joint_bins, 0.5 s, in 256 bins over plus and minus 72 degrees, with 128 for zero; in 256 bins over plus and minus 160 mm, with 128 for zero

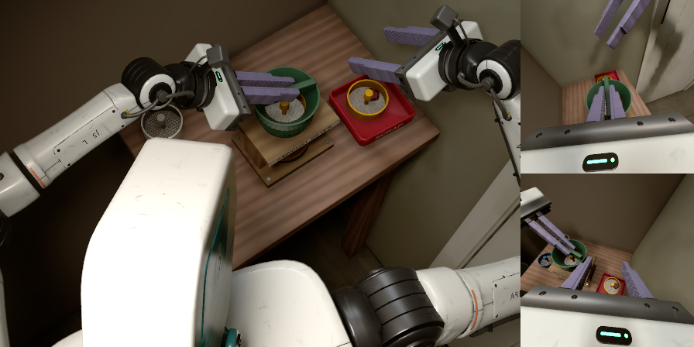R joints -10 62 44 119 -94 81 -10, 456 -422 1074, 70 30 -65, 39 -92 0, 70. L joints 83 -2 -85 70 -74 40 -29, 470 -282 1017, 0 -83 -56, -100 0 0, 11. Torso joints 365. Base. Camera -73 -21 2045, 37 -15 -92, -36 -93 0

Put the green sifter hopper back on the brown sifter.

128 128 128 128 128 128 128 140 126 126 132 123 133 134 117 102 128 128 128 128
